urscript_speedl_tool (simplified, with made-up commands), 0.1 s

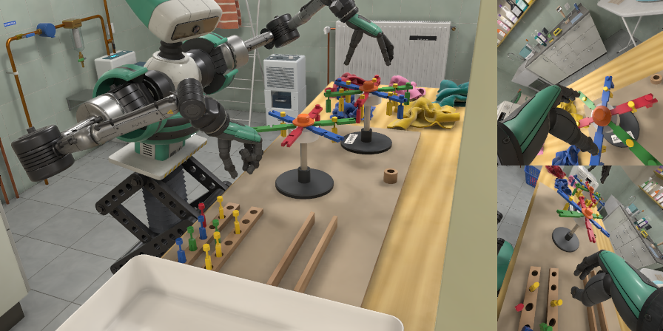R -48 471 940, 2 100 1, 80 -2 60, 21, tips 15 29 124, 24 65 126, 6 65 125, -10 40 66, -22 39 60. L 324 373 1401, 0 100 -1, -97 0 25, 96, tips 15 12 123, 21 -106 124, 4 -106 125, -13 -107 122, -28 -104 102. Base. Camera 640, -3 44 90, 100 7 0

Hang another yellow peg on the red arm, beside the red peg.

right: speedl(in_tool([-0.031, -0.087, 0.150, 0.03, -0.01, 0.08]), a=5)
right: rq_move(199)
right: set_thumb([0.000, 0.000, 0.000])
right: set_index([0.000, 0.000, 0.000])
right: set_middle([0.000, 0.000, 0.000])
right: set_ring([0.000, 0.000, 0.000])
right: set_little([0.000, 0.000, 0.000])
left: speedl(in_tool([0.000, 0.000, 0.000, 0.00, 0.00, 0.00]), a=5)
left: rq_move(0)
left: set_thumb([0.000, 0.000, 0.000])
left: set_index([0.000, 0.000, 0.000])
left: set_middle([0.000, 0.000, 0.000])
left: set_ring([0.000, 0.000, 0.000])
left: set_little([0.000, 0.000, 0.000])
set_base([0.000, 0.000, 0.00])
